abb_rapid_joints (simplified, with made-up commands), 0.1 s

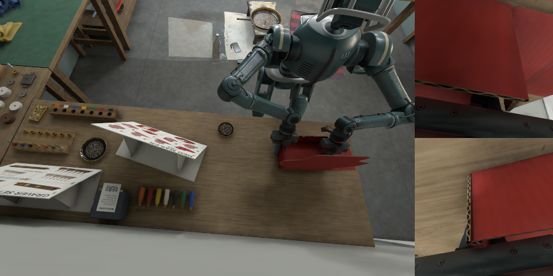R joints 91 40 -107 121 -132 73 -91, 467 -128 25, 54 1 -84, -4 100 -2, 19. L joints 70 36 -84 115 41 -86 80, 486 109 18, 53 2 -84, -3 100 1, 2. Torso joints 305. Base. Camera 773 -484 906, -38 -1 -93, -7 100 2
T_ROB_R: MoveAbsJ [90.8,40.1,-107.4,121.4,-131.9,73.1,-91.1], v10, fine, tool0;
T_ROB_R: g_MoveTo 19.1;
T_ROB_L: MoveAbsJ [69.9,35.7,-84.1,115.0,41.0,-86.3,80.4], v10, fine, tool0;
T_ROB_L: g_MoveTo 2.4;
Set_torso [304.9];
Set_base [0.0,0.0,0.0];

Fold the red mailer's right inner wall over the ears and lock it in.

T_ROB_R: MoveAbsJ [89.4,40.0,-108.8,120.6,-134.7,72.5,-90.4], v150, fine, tool0;
T_ROB_R: g_MoveTo 18.8;
T_ROB_L: MoveAbsJ [69.6,34.9,-84.6,113.4,42.3,-86.7,79.4], v100, fine, tool0;
T_ROB_L: g_MoveTo 0.5;
Set_torso [303.0];
Set_base [0.1,0.1,0.0];
